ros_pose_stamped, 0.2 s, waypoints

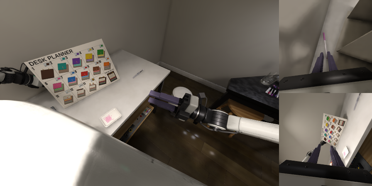R 390 83 1000, 0 100 0, 0 0 -100, 40. L 349 769 832, 60 4 -80, 6 -100 0, 17. Base. Head 24 52. Camera 139 31 1344, 57 25 -78, 41 -91 0
right_pose: {position: {x: 0.3897, y: 0.0832, z: 0.9999}, orientation: {x: -0.708, y: -0.002, z: 0.000, w: 0.706}}
right_gripper: {position: 0.0404}
left_pose: {position: {x: 0.3487, y: 0.7694, z: 0.8319}, orientation: {x: -0.948, y: -0.027, z: -0.318, w: 0.011}}
left_gripper: {position: 0.0174}
base: {forward: 0.0000, left: 0.0000, turn_left: 0.000}
head: {pan: 0.420, tilt: 0.900}

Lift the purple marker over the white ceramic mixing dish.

right_pose: {position: {x: 0.3897, y: 0.0833, z: 1.0002}, orientation: {x: -0.708, y: -0.001, z: 0.000, w: 0.706}}
left_pose: {position: {x: 0.3256, y: 0.7744, z: 0.8409}, orientation: {x: -0.948, y: -0.026, z: -0.318, w: 0.010}}
base: {forward: -0.0001, left: 0.0000, turn_left: 0.000}
